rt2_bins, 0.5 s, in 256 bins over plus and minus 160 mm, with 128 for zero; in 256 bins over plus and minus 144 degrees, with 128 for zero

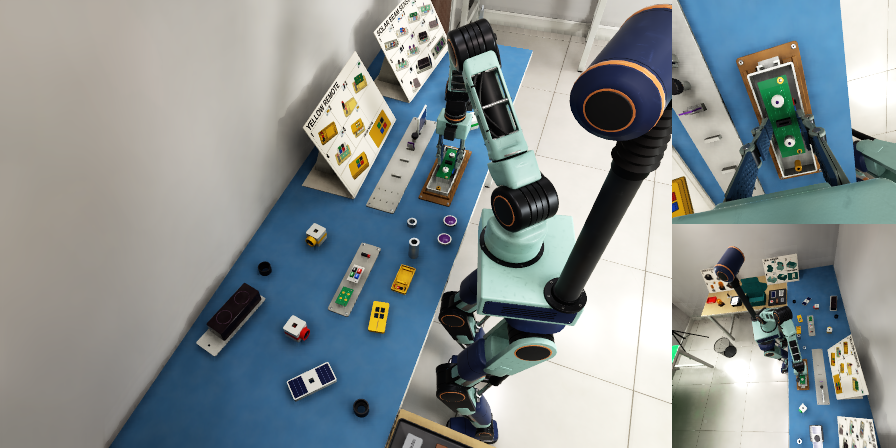R 185 -457 851, 1 -1 -100, -97 24 -1, 43. Base. Camera 231 797 2036, 18 -61 -77, -98 -19 -8

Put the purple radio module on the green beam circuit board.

0 128 128 131 128 128 128 149 128 128 128
